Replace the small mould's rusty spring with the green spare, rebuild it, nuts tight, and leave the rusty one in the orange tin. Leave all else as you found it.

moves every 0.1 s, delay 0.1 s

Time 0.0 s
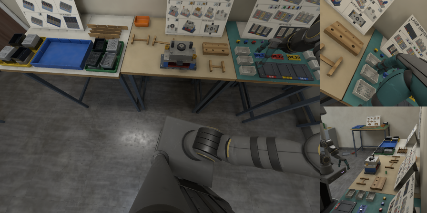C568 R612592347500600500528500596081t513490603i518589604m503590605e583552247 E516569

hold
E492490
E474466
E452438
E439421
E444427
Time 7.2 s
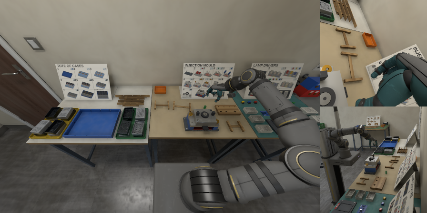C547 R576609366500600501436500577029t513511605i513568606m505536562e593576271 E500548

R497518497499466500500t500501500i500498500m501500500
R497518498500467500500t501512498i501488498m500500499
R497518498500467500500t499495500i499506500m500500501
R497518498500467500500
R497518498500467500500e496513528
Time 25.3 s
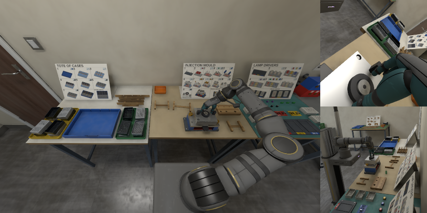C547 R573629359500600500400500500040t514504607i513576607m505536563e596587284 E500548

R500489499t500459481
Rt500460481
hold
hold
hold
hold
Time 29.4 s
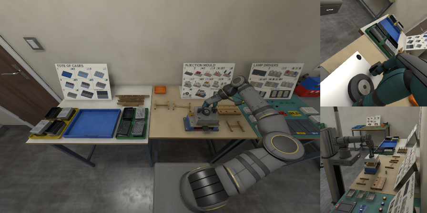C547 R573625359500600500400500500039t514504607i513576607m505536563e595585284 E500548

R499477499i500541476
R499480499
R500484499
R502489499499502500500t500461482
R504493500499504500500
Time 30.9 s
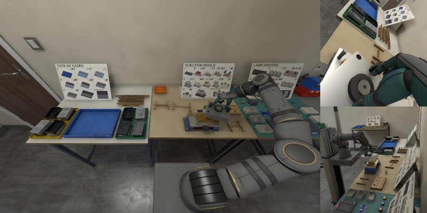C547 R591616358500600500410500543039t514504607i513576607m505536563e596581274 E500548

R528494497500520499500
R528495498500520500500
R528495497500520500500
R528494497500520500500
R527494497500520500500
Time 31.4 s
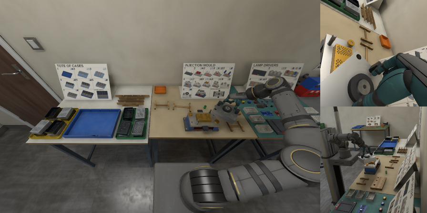C547 R603616357500600500427500569039t514504607i513576607m505536563e596579269 E500548

R527494498500521500500
R527495498500521500500
R528494498500520499500t501461482
R528494497500520499500
R528494497500520499500
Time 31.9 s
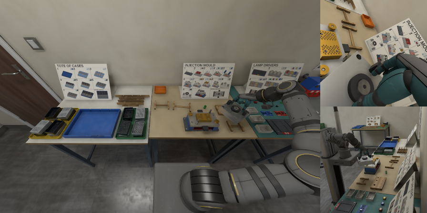C547 R616615356500600499452501588039t515504607i513576607m505536563e595577266 E500548

R527495497500520500500
R527496498500520500500
R527499498500520500500
R527504498500520499500
R525512498500518499500
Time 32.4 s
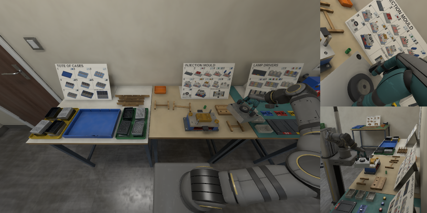C547 R628615355500600499481501598040t515504607i513576607m505536563e594576264 E500548

R521520498500516499500
R513526499501511500500
R507529499
R502530499
R500529499
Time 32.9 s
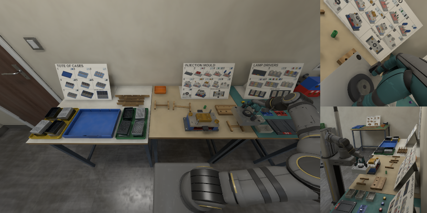C547 R636627354500600500499500600040t515504607i513576607m505536563e595579263 E500548

R499529499
R498528500t500461482
R498526500
R499524500
R499517500
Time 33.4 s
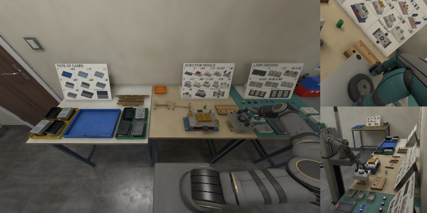C547 R636641354500600500499500600040t514504607i513576607m505536563e598583262 E500548

R499510500
R499503500
hold
Rt500461482
hold
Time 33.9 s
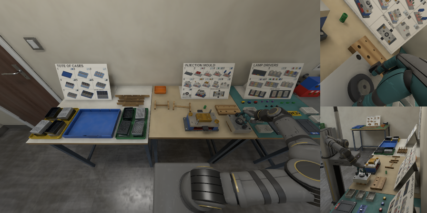C547 R636647354500600500499500600039t514504607i513576607m505536563e599585262 E500548

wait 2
Rt499461482
hold
R499496500
R499498500i499541476
R499500500
R499501501
R499502501
R499501501
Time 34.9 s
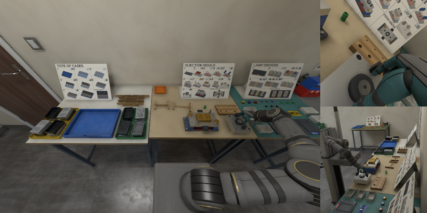C547 R636648354500600500499500600039t513505607i513576607m505536563e599586262 E500548

R499501500t499483495i499515495
Rt499496497i500500498
Rt499499497i500496498
Rt499502498
Rt499506499i500496499
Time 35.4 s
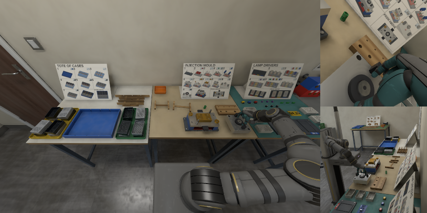C547 R636648355500600500499500600033t513508605i513570605m505536563e599586263 E500548

Rt500502500i500495500
Rt500504500
Rt501515498i501484498m500500499
Rt503535490i504466489m500500497
Rt500499500i500502500m500501500
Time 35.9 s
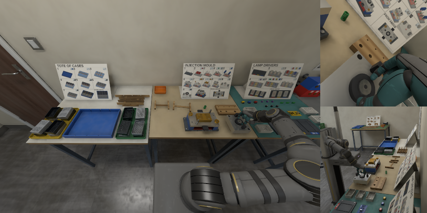C547 R636649354500600500499500600009t513523603i514554603m505536562e599586263 E500548

R499498501m500500501
R499494501
R499489501i498511501
R500481501
R500477500t500499500i500501500
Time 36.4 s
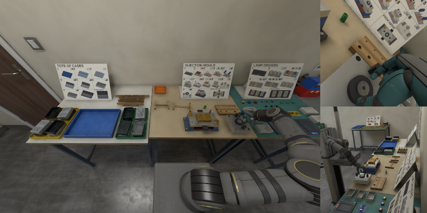C547 R636645354500600500499500600026t513513604i512566605m505536562e599585263 E500548

R500479500
R499485500
R499492501
hold
hold
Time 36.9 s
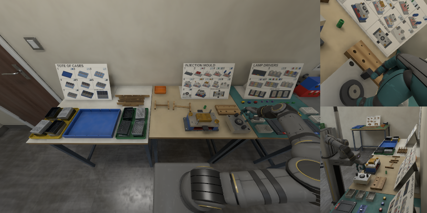C547 R636639354500600500499500600026t513513604i513566605m505536563e598582263 E500548

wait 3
R500493500
R498486501
R489477502
R476474503
R456476506500501500500
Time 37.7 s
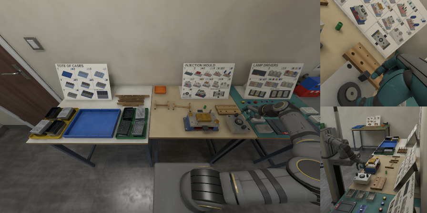C547 R634634355500600500499500600026t513513604i513566605m505536563e596579262 E500548

R439481508
R427486510
R424488510
R423489510
R424489510500501501500
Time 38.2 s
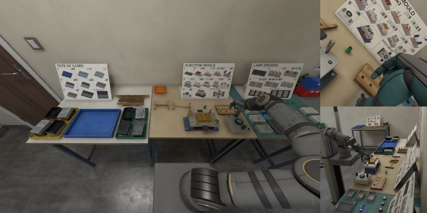C547 R606626358501600500500500600026t513513604i513566605m505536563e584563259 E500548

R430490509
R439492507
R455494505
R470496504
R485497503
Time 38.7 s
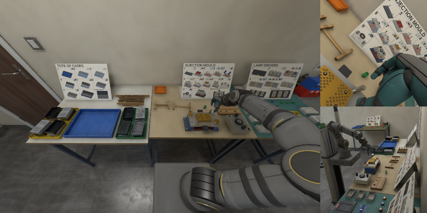C547 R579623361500600500501500600026t513513604i513566605m505536563e571554261 E500548

hold
hold
hold
hold
B496505500
B490511500
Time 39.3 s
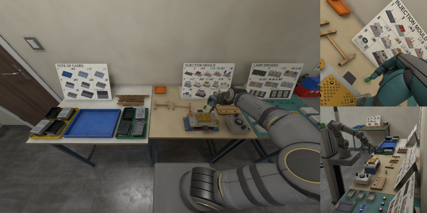C547 R577622362500600500501500600026t513513604i513566605m505536563e570554261 E500548

B489512500
B494507500
hold
hold
hold
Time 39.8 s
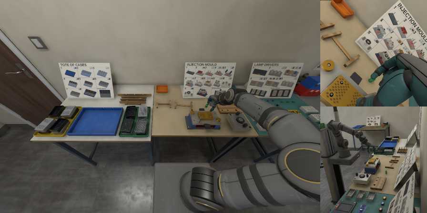C547 R577622362500600500501500600026t513513604i513566605m505536563e571554261 E500548

hold
hold
Rt500497501i501504501m500500504
Rt500490501i503512501m499505520
Rt500482500i504519500m499526538
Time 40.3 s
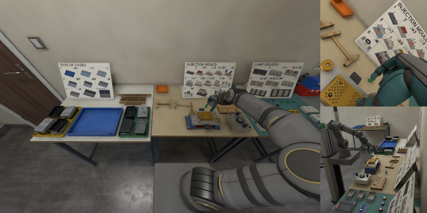C547 R577622362500600500501500600031t513509605i514570606m505536568e571554261 E500548

Rt500480498i505518498m500546537
Ri504512498m501545524
Ri503505499m501533507
Ri502503499m501516500
hold
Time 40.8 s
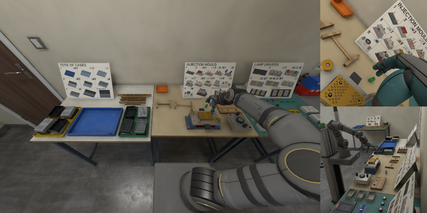C547 R577622362500600500501500600081t513490603i519589604m505587605e571554261 E500548

Rm500503500
hold
hold
R501506500t500504501i500497501m500499500
R502513500t500507501i500492501m500495500
R504524499i500493501
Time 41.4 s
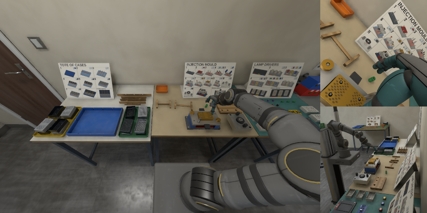C547 R577624362500600500501500600081t513492604i520586605m505588605e571554261 E500548

R505531499m500495500
R505530498t500502501i500501500m500499500
R504523499t500501500i501500500m500497500
R502513499i500499500
Ri500499500
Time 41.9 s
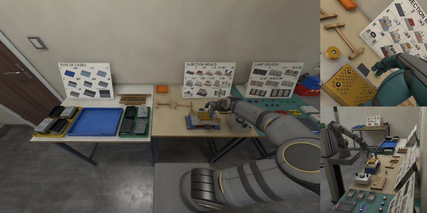C547 R579635361500600500501500600073t513497605i520582605m505583605e573555264 E500548

hold
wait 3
R501499501
R501499502
hold
hold
